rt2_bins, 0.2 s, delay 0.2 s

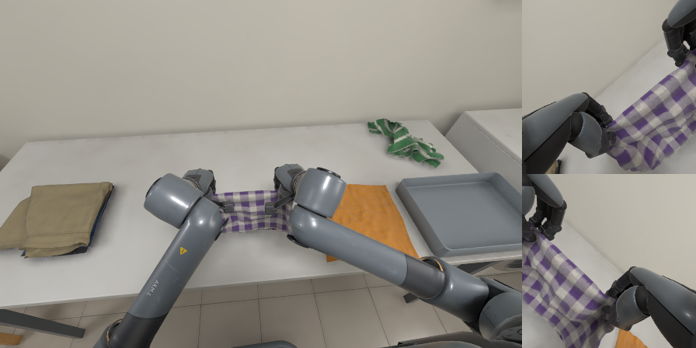R 481 -110 993, 13 1 -99, 99 10 14, 0, tips 18 41 122, 24 58 125, 6 58 125, -13 51 121. L 490 87 994, 12 0 -99, -99 8 -12, 1, tips 17 -43 121, 25 -59 124, 6 -60 124, -13 -55 121. Base. Head -7 49. Camera 129 -9 1487, 66 -8 -75, -12 -99 0

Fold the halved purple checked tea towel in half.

0 116 129 126 128 128 128 255 128 128 128 128 128 128 128 128 128 128 128 128 116 128 126 128 126 128 255 128 128 128 128 128 128 128 128 128 128 128 128 128 128 128 128 128
